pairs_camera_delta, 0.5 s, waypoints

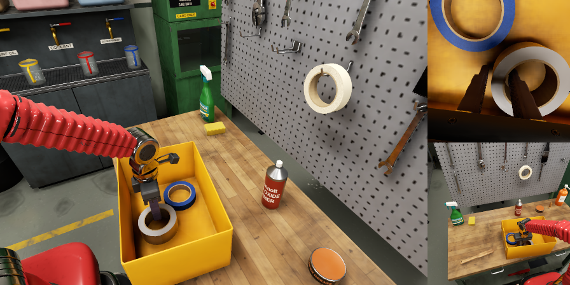R -187 223 781, 1 79 62, 33 58 -74, 34. Camera 687, 0 -79 -62

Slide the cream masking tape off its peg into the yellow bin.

position x=+8 y=-150 z=-108 rotation rx=+21.0 ry=+10.3 rz=-21.2 grip=+14
